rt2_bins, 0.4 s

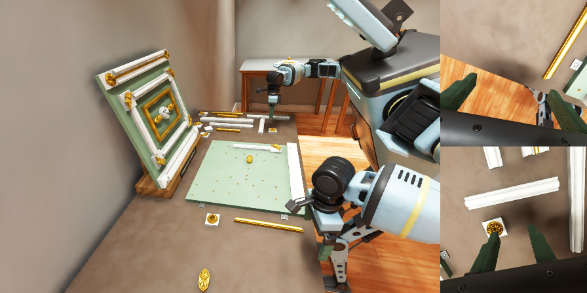R 445 -331 92, 0 0 -100, 2 -100 0, 44. L 299 451 97, 0 0 -100, 19 -98 0, 110. Base. Camera 441 850 623, 22 -81 -54, -97 -24 -5

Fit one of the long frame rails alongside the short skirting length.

0 138 55 119 129 128 128 153 128 128 128 128 128 128 0 128 128 128
